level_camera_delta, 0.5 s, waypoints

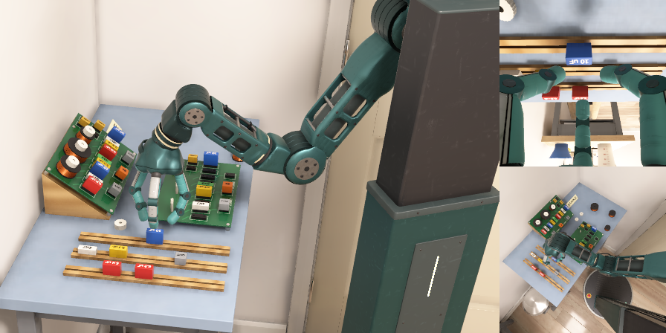R -124 873 1219, -2 93 -37, 83 -19 -53, 46, tips 0 -32 152, 27 16 152, -27 16 153. Base. Camera 949, 4 52 85, 100 -7 0

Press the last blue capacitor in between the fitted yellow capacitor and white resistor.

R494506496500501501500i500500499m500500500 B500500500
